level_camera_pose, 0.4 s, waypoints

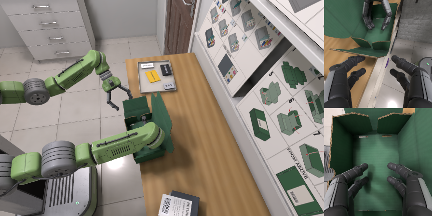R -48 836 422, -13 90 41, 95 0 31, 43, tips 18 -30 147, 18 30 147, -18 30 147, -18 -30 147. L -170 783 590, 49 70 -52, -83 20 -52, 60, tips 18 38 146, 18 -38 147, -18 -38 147, -18 38 146. Base. Camera 862, 3 81 59, 100 -4 0
R488709355487590541595500531043t500500500i500500500m500500500r500500500 L457696397549570448417520448060t500500500i500500500m500500500r500500500 B500500500

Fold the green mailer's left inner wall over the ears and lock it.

R488712355486590541595500531043m500503501r500503502 L464691391544575451412547492060t500500501i500500501m500499500
